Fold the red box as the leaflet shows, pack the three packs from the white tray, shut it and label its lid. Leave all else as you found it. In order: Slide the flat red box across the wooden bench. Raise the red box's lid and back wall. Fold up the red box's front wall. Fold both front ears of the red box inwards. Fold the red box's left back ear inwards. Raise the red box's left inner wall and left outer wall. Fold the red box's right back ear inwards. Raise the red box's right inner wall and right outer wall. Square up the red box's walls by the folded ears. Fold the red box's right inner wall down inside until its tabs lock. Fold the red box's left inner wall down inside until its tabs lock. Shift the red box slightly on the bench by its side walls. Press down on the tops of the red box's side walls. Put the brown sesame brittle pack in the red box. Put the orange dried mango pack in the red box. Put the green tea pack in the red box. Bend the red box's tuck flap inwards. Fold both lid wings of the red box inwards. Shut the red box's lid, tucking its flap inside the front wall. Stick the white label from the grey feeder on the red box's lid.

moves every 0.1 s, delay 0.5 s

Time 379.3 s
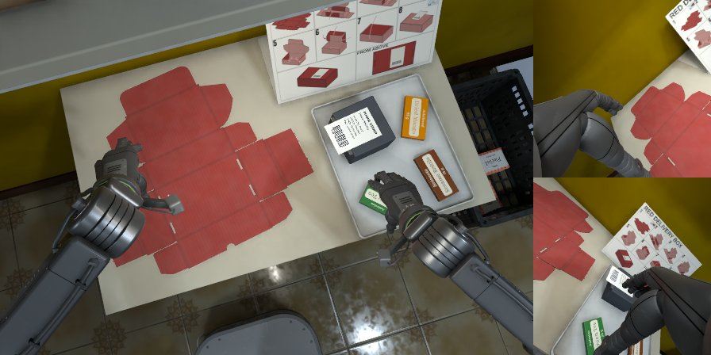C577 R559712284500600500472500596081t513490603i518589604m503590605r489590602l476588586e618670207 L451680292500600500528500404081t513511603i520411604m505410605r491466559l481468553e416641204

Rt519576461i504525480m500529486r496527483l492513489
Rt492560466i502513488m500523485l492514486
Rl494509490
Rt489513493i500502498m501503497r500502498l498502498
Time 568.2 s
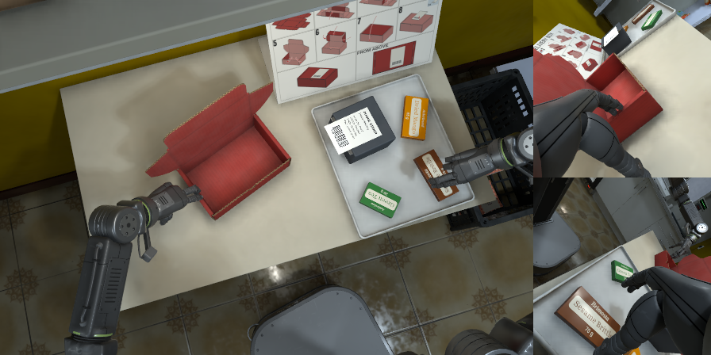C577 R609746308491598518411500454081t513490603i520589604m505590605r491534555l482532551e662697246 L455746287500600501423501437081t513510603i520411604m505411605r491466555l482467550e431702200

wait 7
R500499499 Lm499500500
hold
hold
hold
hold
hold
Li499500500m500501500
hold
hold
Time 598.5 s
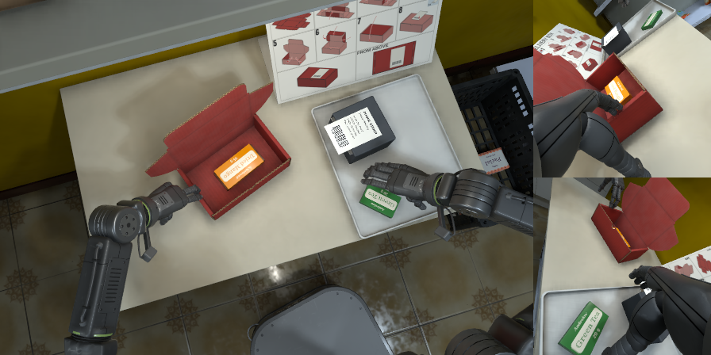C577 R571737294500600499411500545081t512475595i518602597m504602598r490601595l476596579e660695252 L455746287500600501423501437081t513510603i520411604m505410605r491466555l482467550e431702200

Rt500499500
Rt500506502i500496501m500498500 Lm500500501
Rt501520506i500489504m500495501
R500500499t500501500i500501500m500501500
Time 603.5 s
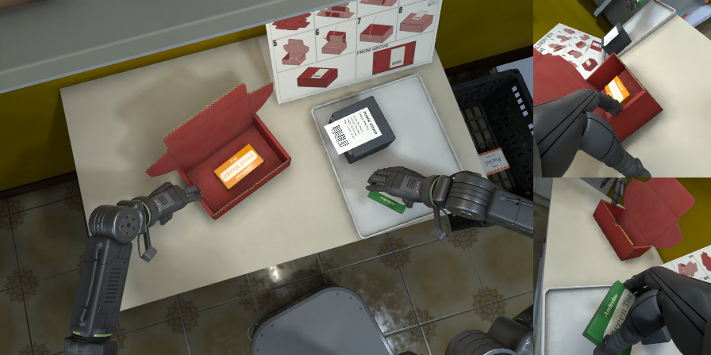C577 R571739294500600500411500545081t513491604i518587605m504585605r490585602l477581589e659694252 L455746287500600501423501437081t513510603i520411604m505410605r491466555l482467550e431702200

R449499512500481500500e462480552
R441498514501479500500e453476555
R438497514501478500500e448476553
R437497514501477500500
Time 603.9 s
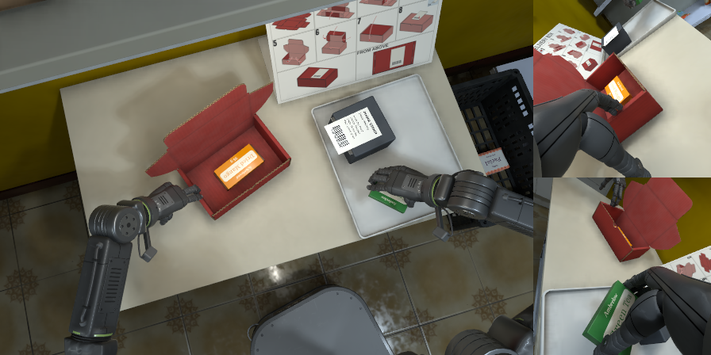C577 R571739294500600500411500545081t513491604i518587605m504585605r490585602l477581589e660694252 L455746287500600501423501437081t513510603i520411604m505410605r491466555l482467550e431702200

R436497514501477501500
R436498514500476501500 Lm500500501
R436498514501476501500 Lm500500501
R436498514500477501500 Lm500501500
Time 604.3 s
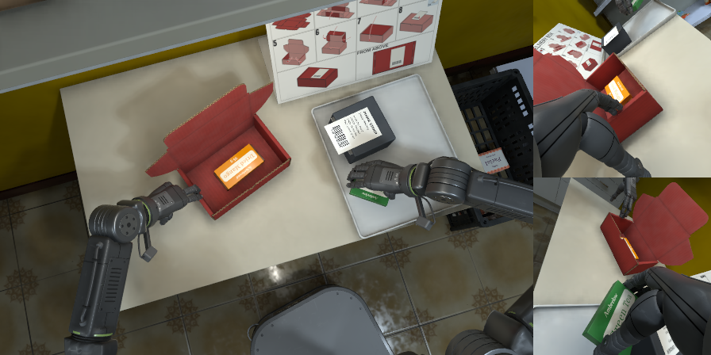C577 R556739298500600499403501526081t513491604i518587605m504585605r490585602l477581589e645687270 L455746287500600501423501437081t513510603i520411604m505411605r491466555l482467550e431701200

R436497514501477501500t498521503m500493500 Lm500501500
R436498514500477501500
R436498515501477501500e422511514
R436498515501477501500e418511507
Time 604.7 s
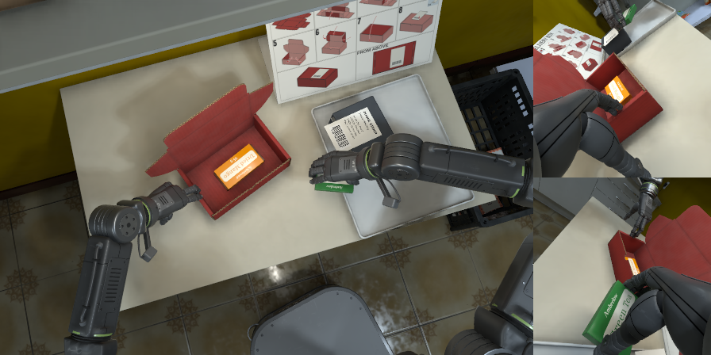C577 R538738302501600499400501503081t513491604i518587605m504585605r490585602l477581589e631684280 L455746287500600501423501437081t513510603i520411604m505410605r491466555l482467550e431701200

R436501514501476501500e411513499
R439506513501477501500e406518491
R450522509500481501500t501521504i499489503e416523484
R464538506500487501500
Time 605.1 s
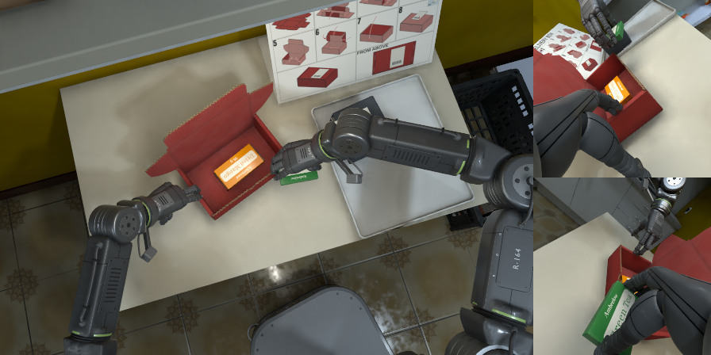C577 R515737308501600499403501474081t512491604i518587605m504585605r490585602l477581589e602686290 L455746287500600501423501437081t513510603i520411604m505410605r491466555l482467550e431701200

R480547503501492501500
R491547501
R498536500 Li501500500
R500524499
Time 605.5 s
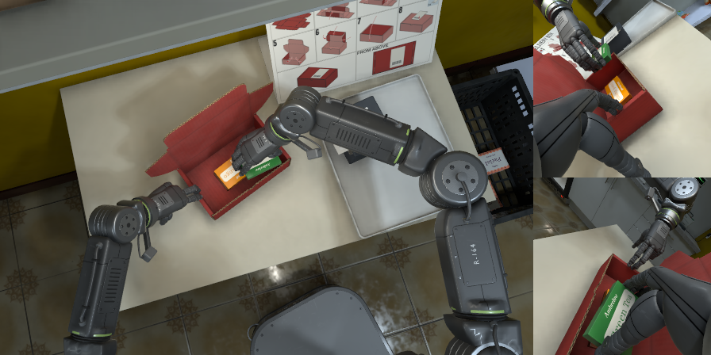C577 R494738313501600499413501450081t511491604i518587605m504584605r490585602l477581589e573691289 L454746287500600501423501437081t513510603i520411604m505410605r491466555l482467550e431701200

R501514500
R501508499
hold
Lm500502501
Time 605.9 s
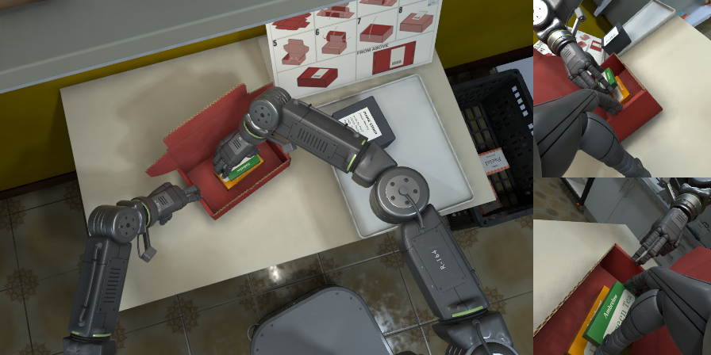C577 R487752314500600499419500442081t512490603i518586605m503584605r490584602l477581589e562700285 L454746287500600501422501437081t513510603i520411604m505410605r491466555l482467550e431701200

Rt502523504i499491502m500495500r500498500
hold
hold
Rt500511503i500495502m500497501r500499500
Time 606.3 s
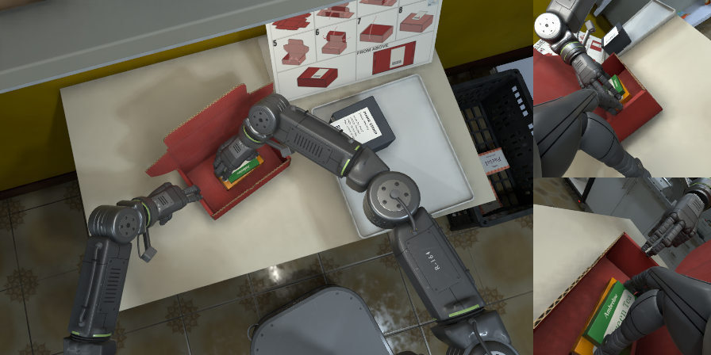C577 R487757314500600500419500442081t512490603i517586605m503584605r490584602l477581589e561702284 L454746287500600501423501437081t513510603i520411604m505410605r491466555l482467550e431701200

Rt499499500i501500500m501500500r500500501l500501500 Lm500503501
Rt499499500i500501500m500501500r500501500
Rt500499500i500502500m500502500r500502500l500502499
Rt500499500i500503499m500503500r500503500l500502499
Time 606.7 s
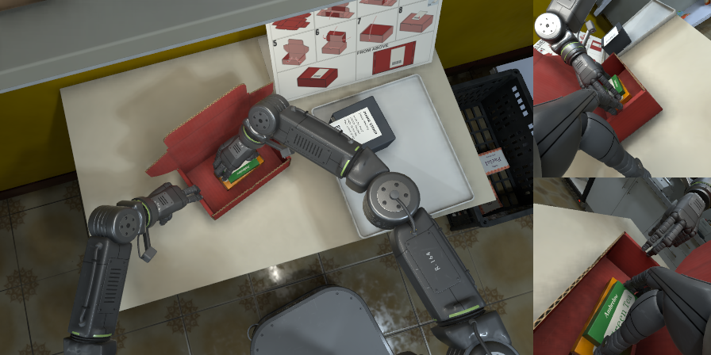C577 R487757314500600500419500442081t513490603i517587605m503584605r490584602l477581589e561702284 L454746287500600501423501437081t513510603i520411604m505410605r491466555l482467550e431701200

Rt500498499i500503499m500503500r500503500l500503499
Rt500495497i500506497m500510497r500508498l500506497
Rt500497498i500503498m500511497l500508495
Rt500500499m499511496l500508495
Rt501502500i500503498m500503499r500502499
R502492499t501501501m500498501
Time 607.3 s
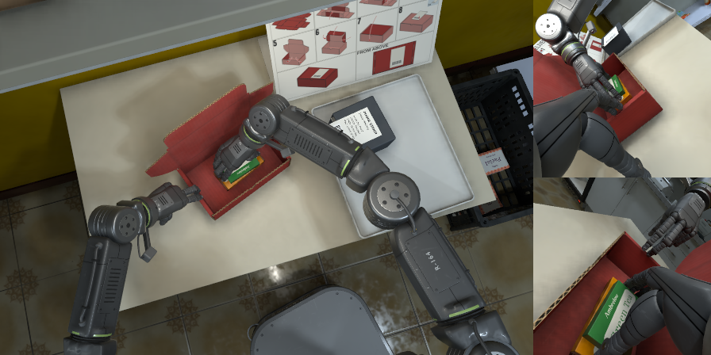C577 R487757314500600500419500442081t512486602i517589604m504586605r490587602l477583588e561702284 L455746287500600501423501437081t513510603i520411604m505410605r491466555l482467550e431701200

R502478499
R501463499
R501451499e504474503
R501445499e502471503
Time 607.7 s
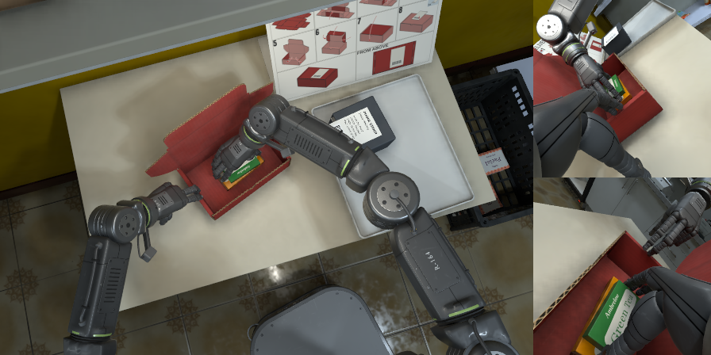C577 R487757314500600500419500442081t512484600i517590604m503597602r490594600l477591584e561702284 L454746287501600501422501437081t513510603i521411604m505410605r491466555l482467550e431701200

R501442499e499470500
R502452499e497475499
R502469498
Ri501503498
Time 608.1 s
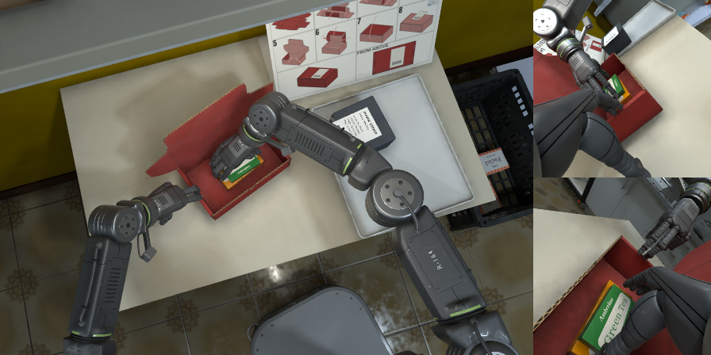C577 R487750314500600500419500442081t513484601i517591603m504594603r490594600l476593582e563698285 L454746287500600501422501437081t513510603i521411604m505410605r491466555l482467550e431701200

R501495499
hold
hold
hold
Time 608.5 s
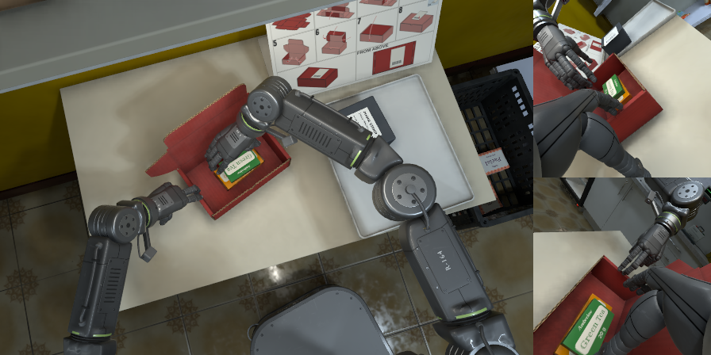C577 R487733314500600500419500442081t513484601i517591603m504594603r490594600l476593582e563689286 L454746287500600501423501437081t513510603i521411604m505410605r491466555l482467550e431701200

Li499500500
hold
R502500498 Lm500503500
hold
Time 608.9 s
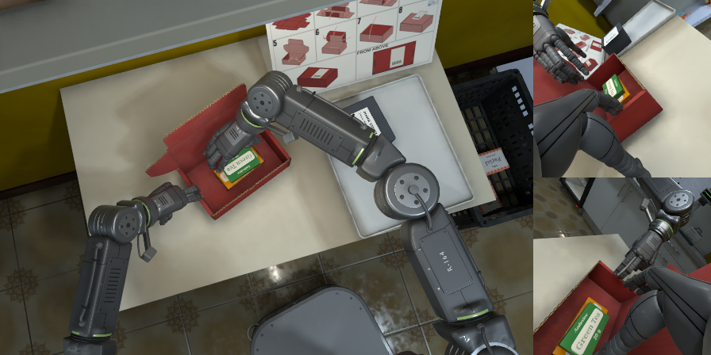C577 R487731314500600500419500442081t513484601i518591604m504594603r490594600l476593582e563688285 L454746287500600501422501437081t513510603i521411604m505410605r491466555l482467550e431701200

hold
R502500499
hold
Lm500502501
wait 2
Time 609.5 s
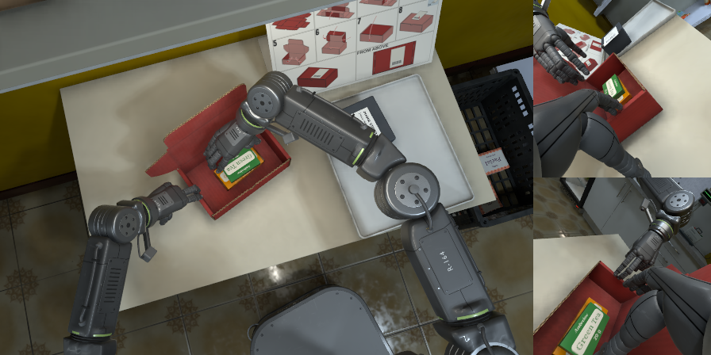C577 R487731314500600500419500442081t513484601i518591604m504594603r490594600l476593582e564688286 L455746287500600501422501437081t513510603i520411604m505410605r491466555l482467550e431701200

Rt500501500i500503499r500499500
Rt500502501i501501500m500499501r500483502l500493504 Lm500503502
Rt499504502i502499501m501497502r500456492l502468507
Ri502497501m502496502r502443468l505445491
Rt500503501r502458455l506449467
Rt500502501l505471463
Rm500499500l501494475
hold
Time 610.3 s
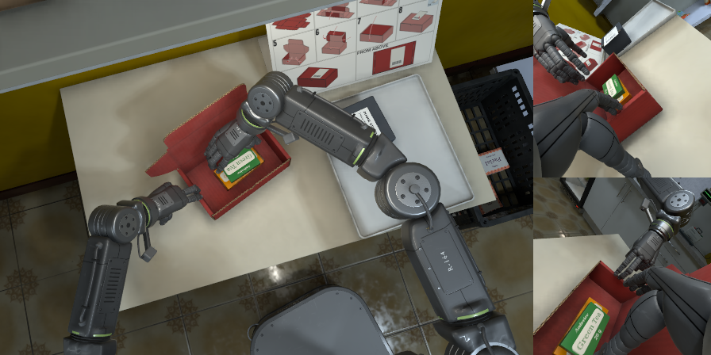C577 R487731314500600500419500442081t513485602i518592603m504594604r490585602l477589585e564688286 L454746287500600501422501437081t513510603i520411604m505410605r491466555l482467550e431701200

R502500500500501500500r500500498l500501497 L501499499t500498501i500507502m500504500
R509501503500507500500 L502485499500497500500t500492501i500513501m500509499
R516502507500514500500l500500499 L504470500502494499500t500489501i500516501m500512499
R522503509500519500500l500500499 L507460502505489498500t500488501i500512500m500497500
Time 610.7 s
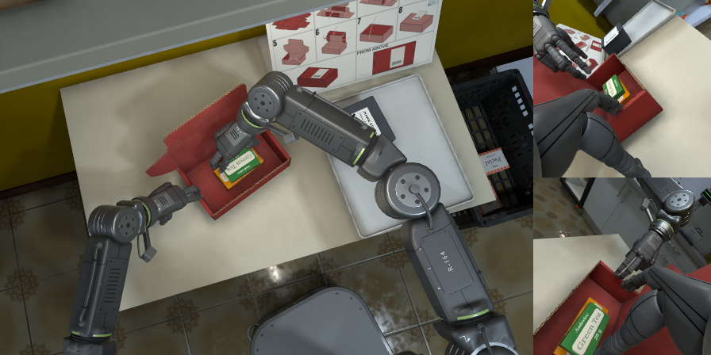C577 R487731314500600500419500442081t513489603i520586605m505590605r491533558l482532556e564688286 L454746287500600501422501437081t513510603i520411604m505410606r491466555l482467550e431701200

R526503510500521501500 L511460503507485496500t500489500i500511500m500492500e493483488
R526503510500522501500 L514466505509482495500t500489500i500512500e493486486
R526504511500522501500 L514472505510480494500t500489500i500511500e493489485
R525504511499522500500 L514476505510479494500t500489500i500505500
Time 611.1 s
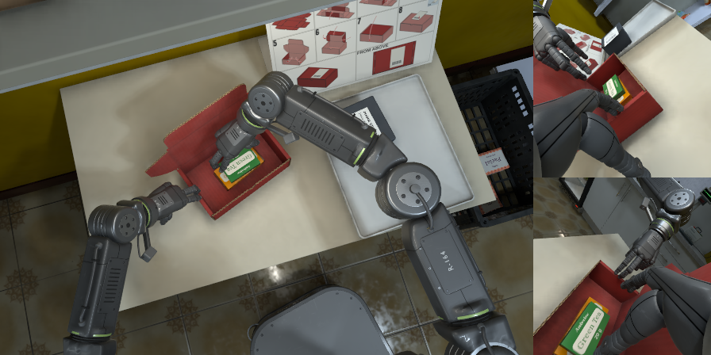C577 R488732315500600500416500445081t513490603i520586605m505590605r491533556l482533551e568688287 L455744287501600501423501436075t513505604i520420605m505416605r491466555l482467550e431700199

R526505511499522500500 L514478504510479494500t500501500i501500500m500502500
R526504511500522500500 L515478505511479494500t500492499i500504499m500508501r500500499l501500499
R526504511500522500500e529490499 L515479505511480495500t500500499i500502500m500503500r500500501l501500500
R526504512500522500500 L515479505511480494500t500497500m500506500
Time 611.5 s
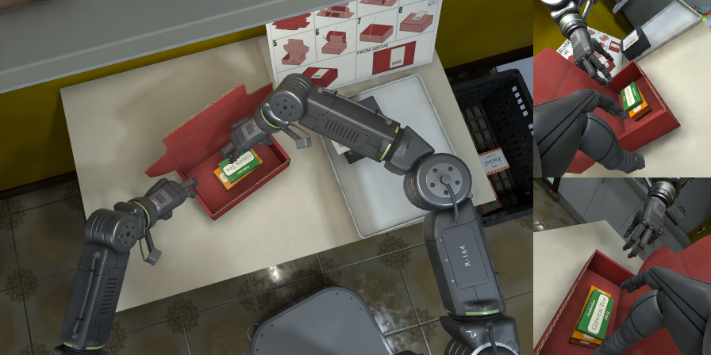C577 R495733318500600500407500463081t513490603i520586605m505590605r491533555l482533550e579687290 L457733288503600508433508426059t513493605i520433605m505411605r491466555l482467550e429696196

R525506512500522500500 L515479505510480494500t500498500m500509499r500500501
R524510511500521500500 L515479506510480494500m500512500
R521515509500519500500 L515478507510480494500m500512500
R516521506500514500500 L514477509511479494500m500512500
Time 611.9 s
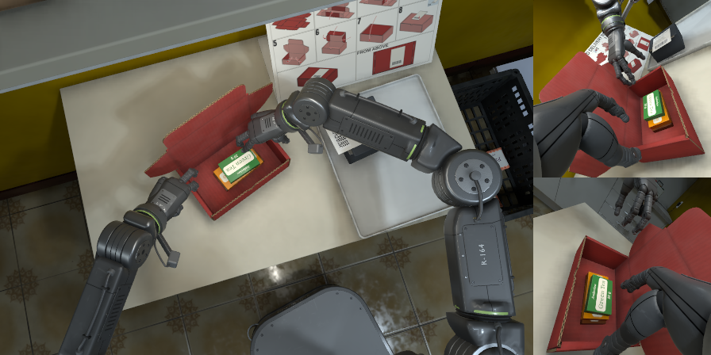C577 R504735323500600500400500491081t513490603i520586605m505590605r491533555l482533550e593685291 L462725291506597522456522413045t513485605i520440605m505415606r491466555l482467550e427692191

R510524504500509500500 L513476511511479494500m500512500
R505522501 L512475515511479495500t500494499i500504499m500502499r500500499
R503516500 L511473518511479495500t501479494i499511497m500506498r500500498l500500498
R502510499 L509470521511479494500t500501500i500499500m500504500r500500499l500501500
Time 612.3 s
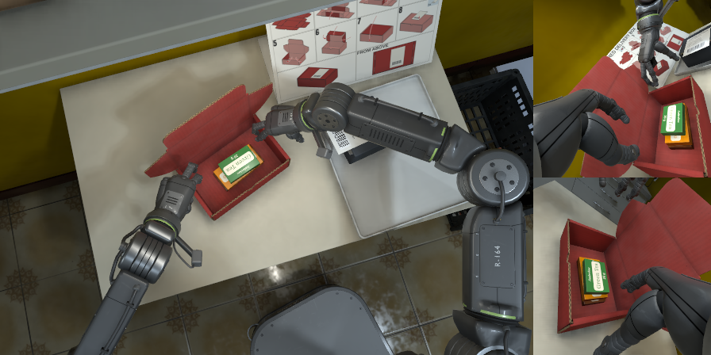C577 R512737327500600500401500515081t513490603i520586605m505590605r491533555l482533550e601682290 L467718293505594533478534408037t513482604i520440605m505425605r492466556l482467550e427691190

R501506499 L508469522511479494500t500496499i500501500m500506500l500500499
L508468524511479494500t499512503i501493502m500502502r500500501l500500501e518495532
Rm500499501 L508470526511479495500m500501501
L507472528511479495500
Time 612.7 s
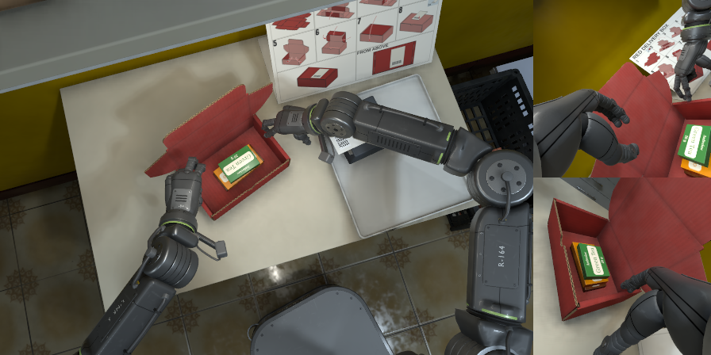C577 R515745328500600500403500525081t513490603i520586605m505590605r491533555l482533550e602684290 L470711298501589545502545411028t513479604i520442605m505435605r492466555l482467550e429692196

L506477531511479495500i500499500
L503493535509483496500
L500510539506487497500
L497523535
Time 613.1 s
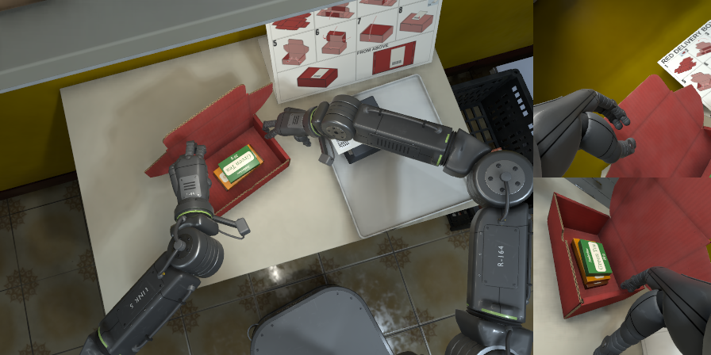C577 R515746328499600500403499526081t513490603i520586605m505590604r491533555l482533550e602685290 L473700306496584555525554420023t513477604i520442605m505440605r492466555l482467549e434691206

Rm500499502 L495525528502496500500e516510516
Re495500501 L496519517e508507509
Rm500499502
hold
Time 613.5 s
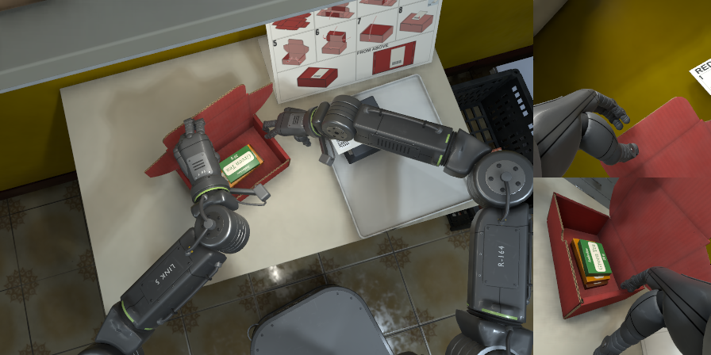C577 R515746328498600501403498526081t513490603i520586605m505590605r491533555l482533550e602685290 L474694317487578562544560434028t512481605i520440605m505441606r492466555l482467550e443691218

hold
Rm499498501 L499501500
hold
hold
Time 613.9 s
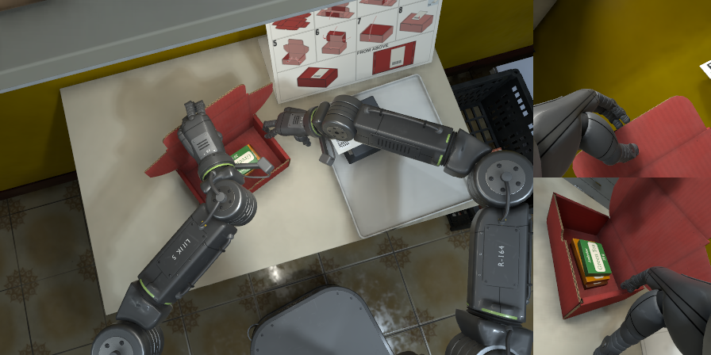C577 R515746328498600501403498526081t513490603i520586605m506590605r491533555l482533550e603685290 L473701325485576563548561437028t512481605i520440605m505441606r492466555l482467550e447694222

hold
L498500500
hold
Rm500498500
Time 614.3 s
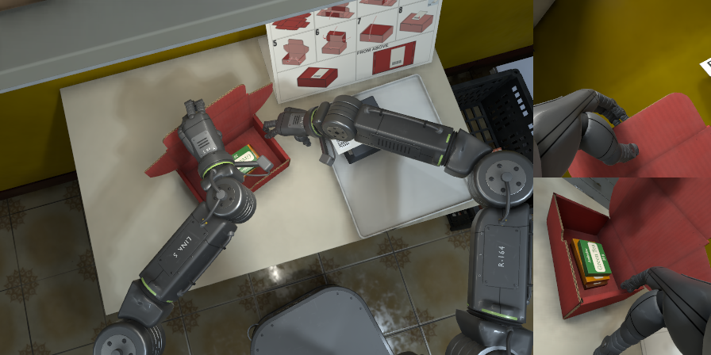C577 R515746328498600501403498526081t513490603i520586605m505590606r491533555l482533550e603684290 L473702326485576563548562437028t512481605i520440605m505441606r492466555l482467550e447694222

hold
hold
hold
Lt500496500i500503500m500503500
Lt500494500i500505500m500506500
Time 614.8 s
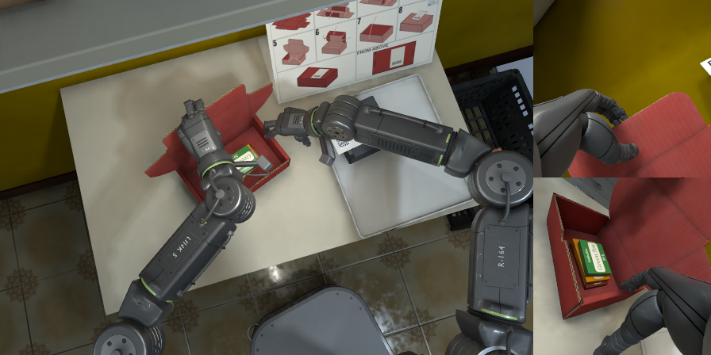C577 R515746328498600501403498525081t513490603i520586605m505590605r491533555l482533550e602684290 L472702326485576563548562437028t512481605i520440605m505441606r492466555l482467550e447694222

Rm499498502 Li500505500
Lt500495500i500505500m500506500
Lt500495500i500505500m500506500
Lt500495500i500506500m500506500
Lt500495500i500506500m500506500
Lt500495500i500506500m500506500
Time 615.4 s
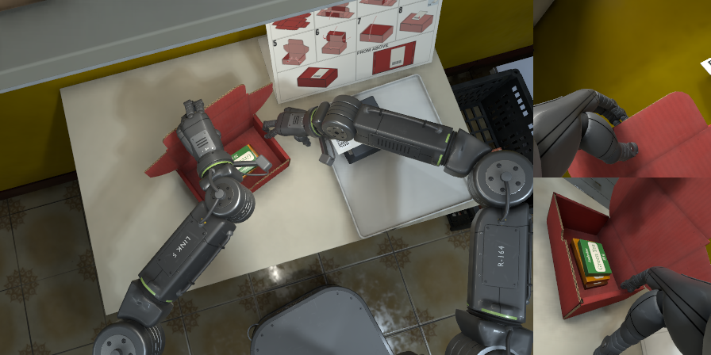C577 R515746328498600501403498526081t513490603i520586605m505590604r491533555l482533550e602684290 L472702326485576563548562437021t512477605i520444605m505444606r492466555l482467550e447694222

Lt500495500i500503500m500506500
Lt501496499i499503499m500502499
Lt501490496i498506497m500503497r500500498l500500498
Lt502485493i498509496m499505495l501500498
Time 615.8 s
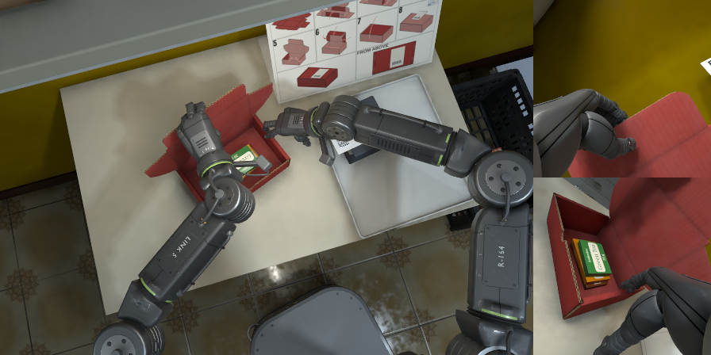C577 R515746328498600501403498525081t513490603i520586605m505590605r491533555l482533550e602684290 L472702326485576563548562437010t512472605i520449606m505451606r492466555l482467550e447694222

Rm500498501 L500500499501500500500m499505496r500500497
L500501497506501503500t501485494m499506497l501499498
L501501493512502507500r500500498
L503502491518503510500r500500498l500500498
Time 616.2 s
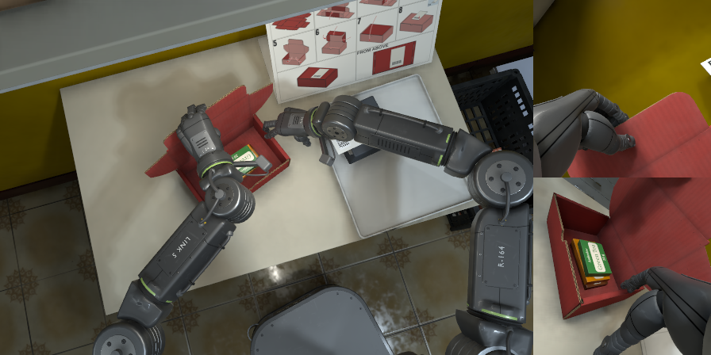C577 R515746328498600501403498525081t513490603i520586605m505590605r491533555l482533550e602684290 L472702326485576563548561437003t513470605i520452606m505456605r492466555l482467550e447694222

L505504489520503511500
L506505488522504512500t501485495m500505498r500500498l500500498
L506507487522504512500e494522490
L507509487522504513500r500500498l500499498e495522490
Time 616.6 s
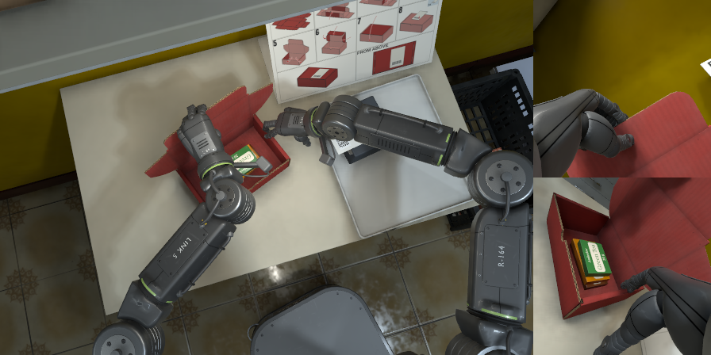C577 R515746328498600501403498525081t513490603i520586605m506590605r491533555l482533550e602684290 L473702325483573567546566440001t513469604i520453605m505457604r492466552l483466547e446696221

L507512487522504513500e497523491
Rm499497501 L507514487521504513500e499524492
L506517488520505513500t499487495i498512496r500499499l500499499e501525493
L506520489518504511500e502522494
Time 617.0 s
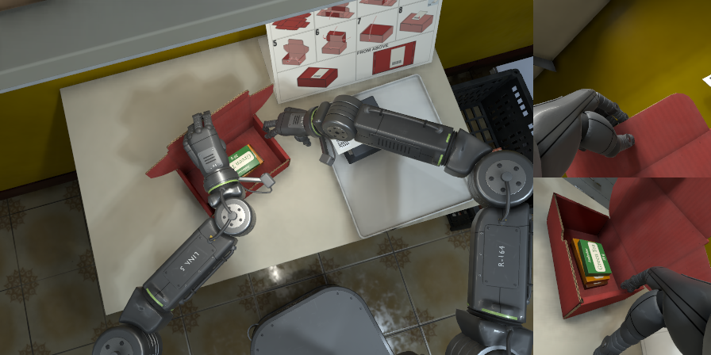C577 R515746328498600501403498525081t513490603i520586605m506590605r491533555l482533550e603684290 L474702323478556580536581453002t513469604i520452605m505456605r492466550l482467545e444701218

L505523490515504510500e503521495
Rm500496502 L504526492512503508500t499491496m500508495r500499499e505524495
L503528494510503507500i496513496e506528493
L501529496508503506500t500493498m499510494
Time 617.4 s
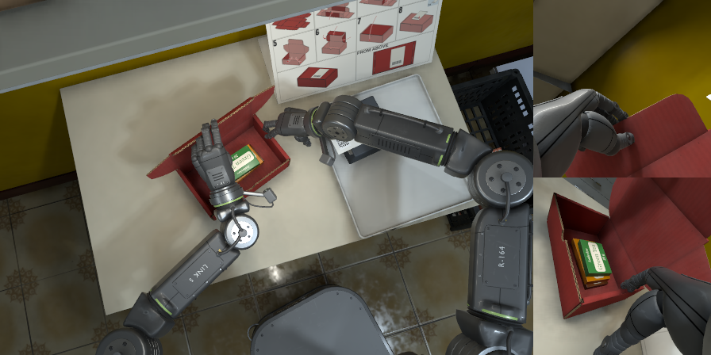C577 R515746328498600501403498526081t513490603i520586605m505591605r491533555l482533550e602685290 L477705319476530592519595475002t514467604i521449606m505455606r492466549l482466544e443710215

Rm500496501 L500529499506503504500r500499500
Rm500496501 L497527502505502504500i498509496
L495525504505501503500t501490496i498507497
Rm500496501 L494522505i499505498e509516499
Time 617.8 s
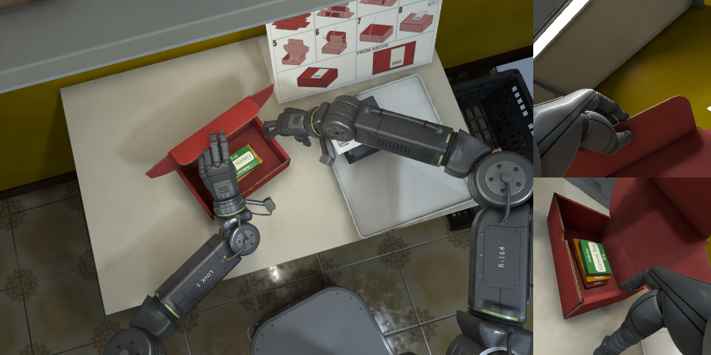C577 R515746328498600501403498526081t513490603i520586605m505590605r491533555l482533550e602685290 L479710316476513596509599489000t513464603i521452605m507454606r492465547l482465543e444717213

L494518506m499508496e509515499
L495514504e506512499
L497508502e503506499
L500500499496500498500
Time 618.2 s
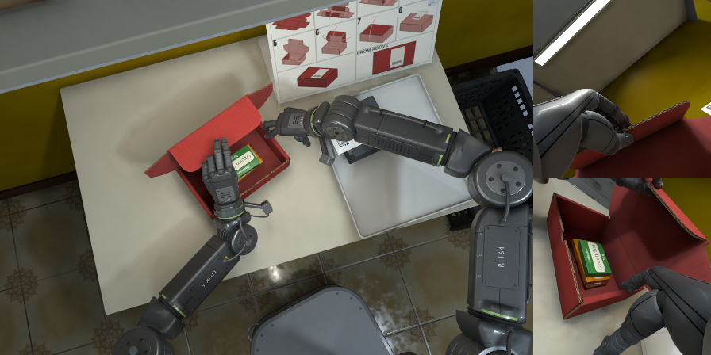C577 R515746328498600501403498526081t513490603i520586605m505590605r491533555l482533550e602684290 L479718316478505598503600496000t512467604i520456604m506454605r492464547l482465543e447723213

L503491496493499496500
L504481494490498493500
L504475495488497491500t503490496m498515493
L503479496490498493500
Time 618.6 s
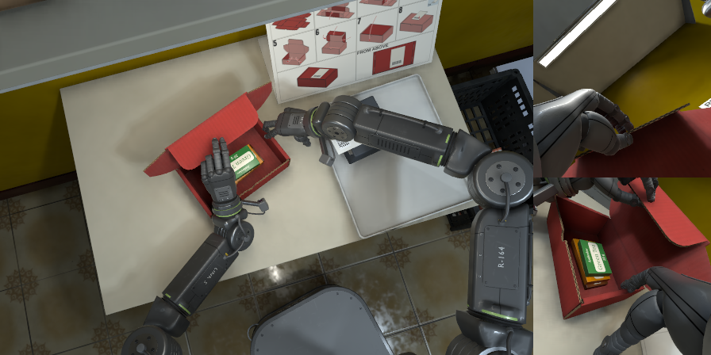C577 R515746328498600501403498526081t513490603i520586605m505590605r491533555l482533550e602684290 L478722317479502598502600499002t511467604i520454605m506449606r492464547l482465543e449726213

hold
hold
hold
hold
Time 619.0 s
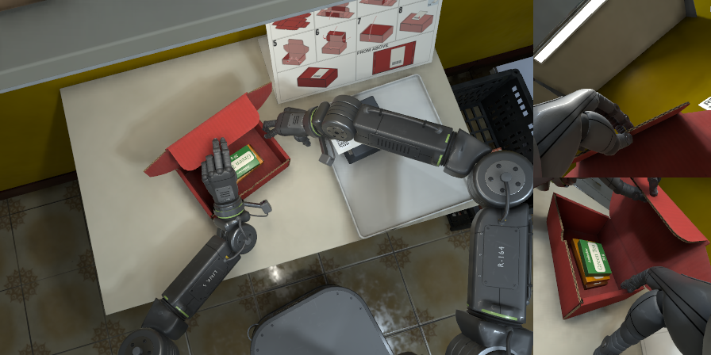C577 R515746328498600501403498526081t513490603i520586605m505590605r491533555l482533550e602684290 L479717316477511597508599490000t512466603i520455605m505453606r492464547l482465543e447725211

hold
R501496499t500505501i500496500m500493500 L499497500498499499500t501495499i499503499m501505498
R501488499t500511501i500490500m500488500 L499493500497499498500t500500501i500501500m500501500
R502479501498502500500t500511501i500490500m500487500 L499490501495499497500t500501500i500499500m500499500
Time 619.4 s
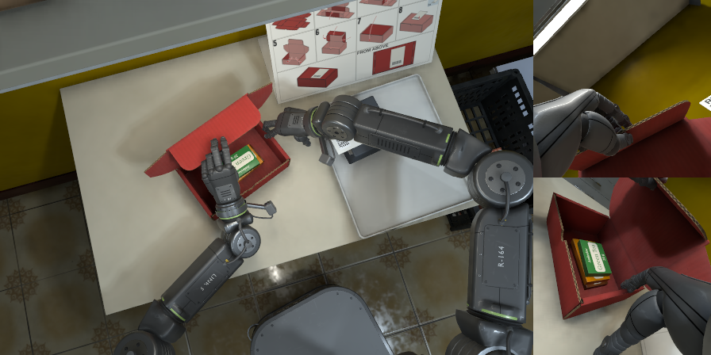C577 R515746328498600501403498526081t513490603i520586605m505590605r491533555l482533550e602684290 L480714315477517596512598485000t512466603i520455605m504454605r492464547l482465543e446724211

R504472504496504503500t500513500m500488500 L499489500495499496500t500501500i500498500m499498500
R508473507494508506500t500512500i500493499m500488500 L499489500495499496500t500502499i500497499m499498499
R511478510492510508500t500512500i500490500m500488500 L499491500495499497500t500503500i500497500m499497500
R512484512491512509500t500512500i500489500m500488500 L500492500496499497500t500509500i501490500m500491500r500500502l500501502
R513488513490513510500t500504500i500494500m500495500 L500492496497499498500t501513500i500487500m501487500r500501503l501502503
